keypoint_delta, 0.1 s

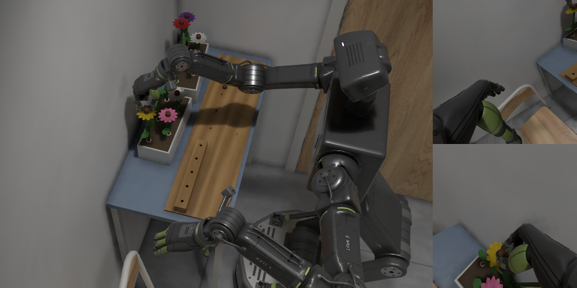R -161 1248 1087, -1 100 -10, -100 -1 -1, 6, tips 15 31 125, 16 60 126, 6 44 68, -10 41 60, -22 41 55. L -21 1183 568, 0 100 0, 97 0 -25, 96, tips 15 12 123, 21 -106 124, 4 -106 125, -13 -107 122, -28 -104 102. Base. Camera 2254, 4 80 60, 100 -5 0

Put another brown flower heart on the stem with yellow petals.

R500501500494500500505500500t501508498i501492498m500500500r500500500l500500500 L500500500 B500500500
